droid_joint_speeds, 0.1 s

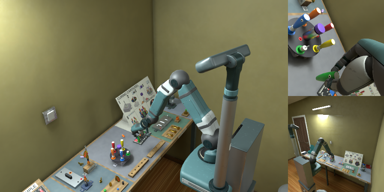R joints 3 31 124 -15 -26, 570 -24 163, 9 -27 -96, 95 31 0, 5, tips 15 33 124, 15 62 125, 7 44 63. Torso joints 718. Base. Camera -366 1064 1317, 54 -67 -51, -79 -61 -4

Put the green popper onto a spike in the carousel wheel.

[-0.33, 0.04, -0.30, 0.25, -0.03, 1.00, 0.000, 0.000, 0.000, 0.000, 0.000, 0.000, 0.000, 0.000, 0.000, 0.000, 0.000, 0.000, 0.00]
